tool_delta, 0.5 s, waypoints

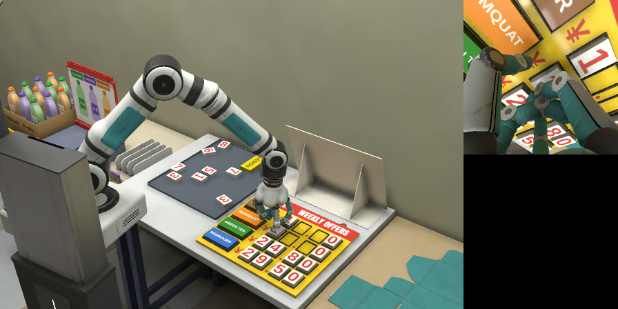R 83 1121 1428, -5 100 4, 75 6 -65, 51, tips 0 -30 147, -14 4 117, 21 28 146, -20 28 147, 20 7 91. Base. Camera 1173, -2 52 85, 100 4 0

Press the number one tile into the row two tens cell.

R498498531500501500502t500499500i497502496m499503502r501504501l500499502 B500500500
